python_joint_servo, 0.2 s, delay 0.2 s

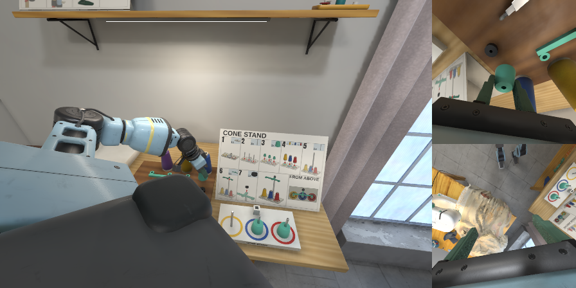R joints 127 33 -74 96 -65 115 -108, 402 -159 498, 0 0 -100, 0 100 0, 110. L joints 64 87 -77 93 85 -44 3, 411 577 79, 34 -2 -94, 7 100 0, 36. Torso joints 494. Base. Head 53 34. Camera 98 71 637, 50 66 -57, 80 -61 0
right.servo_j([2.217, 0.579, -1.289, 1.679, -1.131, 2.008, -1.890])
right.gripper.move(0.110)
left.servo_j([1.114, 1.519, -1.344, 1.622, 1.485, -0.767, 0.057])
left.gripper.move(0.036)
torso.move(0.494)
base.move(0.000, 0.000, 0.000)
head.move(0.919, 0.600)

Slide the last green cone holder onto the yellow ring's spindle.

left.servo_j([1.179, 1.605, -1.240, 1.855, 1.507, -0.949, 0.003])
left.gripper.move(0.026)
